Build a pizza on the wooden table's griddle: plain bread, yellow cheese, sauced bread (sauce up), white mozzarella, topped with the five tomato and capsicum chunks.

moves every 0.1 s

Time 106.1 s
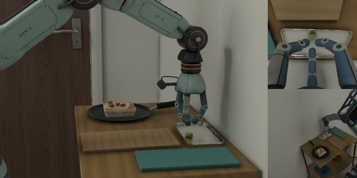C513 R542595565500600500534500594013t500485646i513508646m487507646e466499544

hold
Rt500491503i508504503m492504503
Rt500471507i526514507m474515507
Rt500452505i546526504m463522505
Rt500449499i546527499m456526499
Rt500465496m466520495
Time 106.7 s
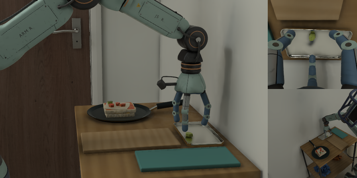C513 R542595565500600500534500594100t500440652i552530652m453527652e466499544

Rt500479494i519511494m476514494
Rt500490496
hold
Rt500503500i497498499m503498499
R501503500t500519500i490494500m510494500
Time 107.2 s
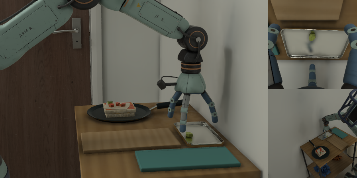C513 R542595565500600500534500594142t500420647i569540647m431540647e466499544

R501506500t500515500i489494500m510494500
R501507500i490494500m510494500
R501506500t500503500i490494500m510495500
R501504500t500503500i490494500m510494500
Rt500504500i490494500m510494500
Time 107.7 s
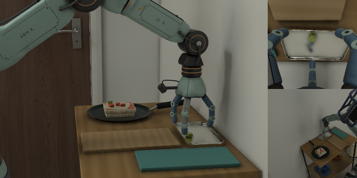C513 R543598565500600500534500594107t500436647i552530647m447531647e467500544

Rt500506500i490494500m510494500
R500501500t500507500i490494500m510494500
R500506500t500508500i490494497m510494498
R500512500t500509500i490494493m510494494
R500509500t500509500i490494490m510494490
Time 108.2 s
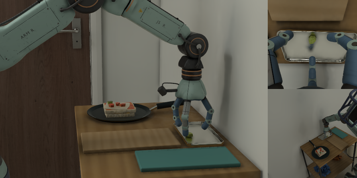C513 R543601565500600500534500594076t500447647i537521644m463521645e468502545

R500503500t500508500i489494489m511494488
Rt500511493i490495492m510494491
Rt500512490i491495496m509495496
R500500500t500512488i493496499m507496499
Rt500512492
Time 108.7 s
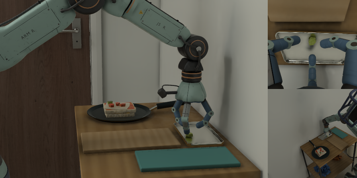C513 R543602565500600500534500594044t500463639i523513633m476513633e468502545

Rt500509495
Rt500507498
Rt500505499
Rt500496502i496498498m505497498
Rt500499501i500500499m501500500
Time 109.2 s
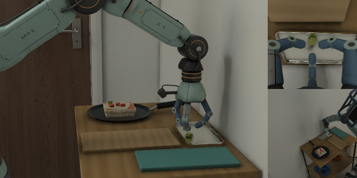C513 R543602565500600500534500594030t500475633i519511633m480511633e468502545

R500502500t500502500i501500500
R500509500i502501501
R501516500
R501515500m499500500
R500510500
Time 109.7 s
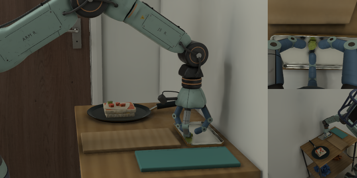C513 R543607565500600500534500594029t500476633i520511633m481511633e469504545

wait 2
R500502500
hold
R499501500t500501500
Rt500506500i496498500m505498500
R499501500
Ri496497500m505497500
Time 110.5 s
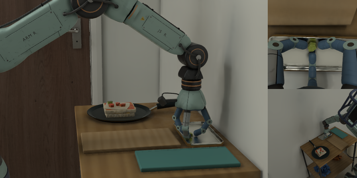C513 R543608565500600500534500594023t500481633i517511633m483510633e470505545

Rt500504500i496497500m504497500
Rt500499499i500499499m501499499
Rt500502498i497497498m504498498
Rt500502498i497497498
Rt500502499i497498499
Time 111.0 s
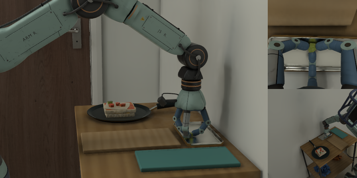C513 R543608565500600500534500594015t500484632i514508631m487507632e470505545

hold
hold
R500497500
R500495500
R500493500
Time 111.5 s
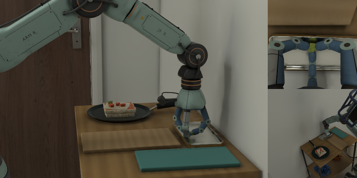C513 R543607565500600500534500594015t500484632i513508632m488507632e469504545

R500492500
R500492500
R500492500
R500491500
R500490500500501501500
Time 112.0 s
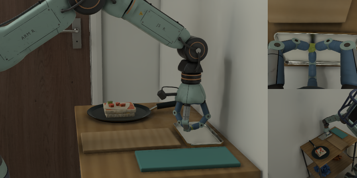C513 R543603565500600500534500594015t500484632i513508632m488507632e468502545

R500489500
R501489500500500500500
R500493500
Rt500502500
Rm502499499
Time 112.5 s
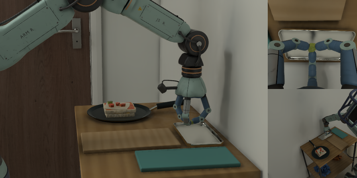C513 R543598565500600500534500594015t500484632i513508632m488507632e467501544

hold
R499500502t500502499
R492496510500498500500i497498499m503498499
R485492521500497500500
R478488529500496500500
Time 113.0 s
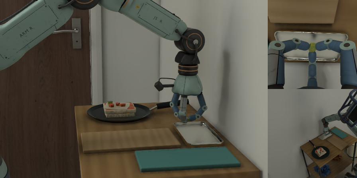C513 R539597570500600500532500595014t500484632i513508632m488507632e465498546

R474487534500494500500t500503498
R471488537500492500500i497498498m503498498
R471491538500491501500t500503499
R472493538500490501500
R472495538500489500500
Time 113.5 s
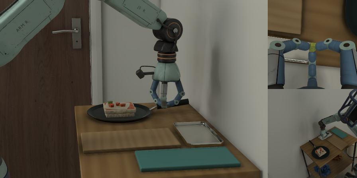C513 R526591587500600500519500598013t500485632i513508632m488507632e456491553

R471498538501487500500i496497498m504498498
R471500538501486501500t500503498
R471500538500486501500
R471500538500486500500
R471500538501486500500i497498498
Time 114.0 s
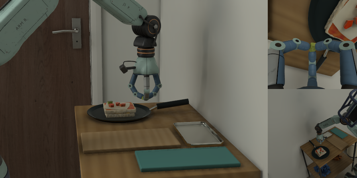C513 R509591608500600499494501600012t500485632i513507632m489506632e449489561

R471500538501487500500t500502499m503499499
R472501537500487501500i498498499m502499499
R474504535500487501500
R481514524500491500500i498499499
R490523513501496500500
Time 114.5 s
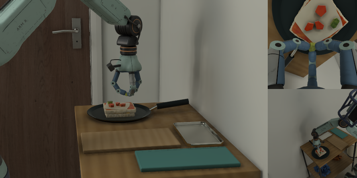C513 R494593629500600499469501595013t500485632i513508633m489507632e445491570

R496521505i498499499m501499499
R499513501500499500500t500501499i499499499
R500506499t500499500i500500499m499500500
Rt500496500i503501500m496502500
Rt500495500i505502500m494504500
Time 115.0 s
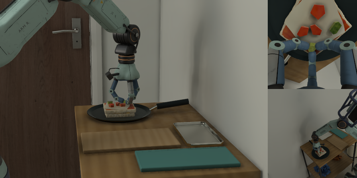C513 R493600630500600500467500594016t500483633i514508632m487507633e446494572

Rt500495500i505502500
Rt500497500
Rt500499500
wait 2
R500499500
R500498500
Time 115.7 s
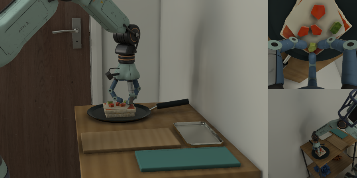C513 R493600630500600500467500594026t500479633i519510633m482511633e446494572

hold
hold
hold
R500487500
R499472500
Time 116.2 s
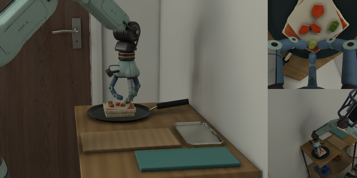C513 R493597630500600500467500594026t500479633i519510633m482511633e445493571

R495462495
R489459489t500494500i505503500m495503500
R481461481t500488503i515509508m485509508
R474467474t500484510i518511513m483510512
R471471471t500484512m486508511
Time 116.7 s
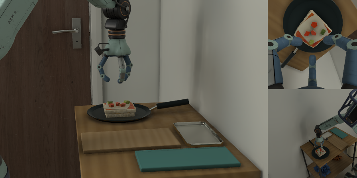C513 R483576620501600500467500594058t500465639i534519643m467519642e436479560

R470473471
R475478476
R482484483
R491492491
hold
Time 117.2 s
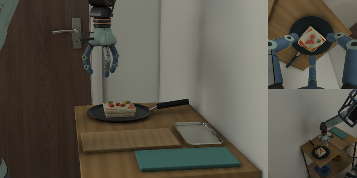C513 R473567611500600500467500594070t500457645i538522645m463522645e425470548

hold
hold
hold
hold
hold
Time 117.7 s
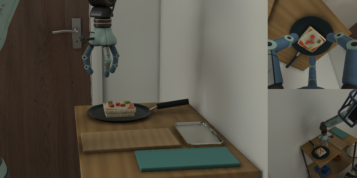C513 R473567611500600500467500594070t500457645i538522645m463522645e425470548

hold
hold
hold
hold
hold
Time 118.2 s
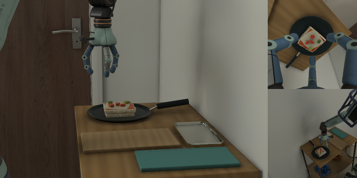C513 R473567611500600500467500594070t500457645i538522645m463522645e426470548

done
